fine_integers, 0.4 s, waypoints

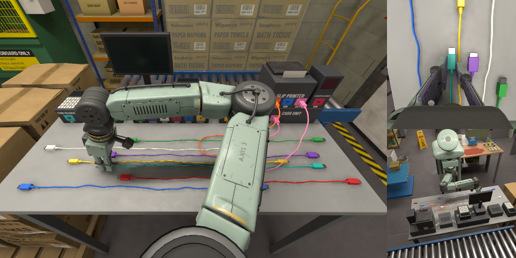R 548 291 23, 0 26 -97, 100 -1 0, 16. Base. Head 0 45. Camera 237 0 496, 71 0 -71, 0 -100 0
54843,29069,2346,-20912,-20771,-2725,1614,0,0,0,5,7854

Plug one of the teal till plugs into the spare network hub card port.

54894,37869,13196,-21251,-19300,-3974,23,26,-4,5,7,7851
